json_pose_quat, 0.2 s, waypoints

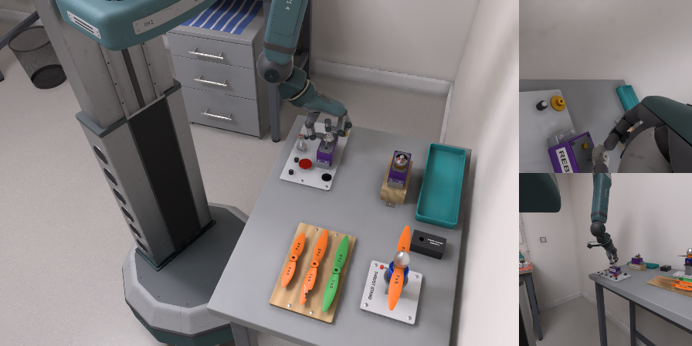R 405 219 61, 17 -13 -98, 67 74 2, 10, tips 17 29 106, 18 64 108, 6 45 63. Base. Camera 869 -433 844, -49 45 -75, 72 69 -6
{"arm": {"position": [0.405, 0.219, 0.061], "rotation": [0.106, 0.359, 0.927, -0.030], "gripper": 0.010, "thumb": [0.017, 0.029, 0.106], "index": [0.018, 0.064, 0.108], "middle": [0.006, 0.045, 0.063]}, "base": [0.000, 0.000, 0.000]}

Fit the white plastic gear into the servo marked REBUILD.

{"arm": {"position": [0.405, 0.219, 0.056], "rotation": [0.105, 0.358, 0.927, -0.030], "gripper": 0.000, "thumb": [0.018, 0.034, 0.104], "index": [0.019, 0.058, 0.105]}}
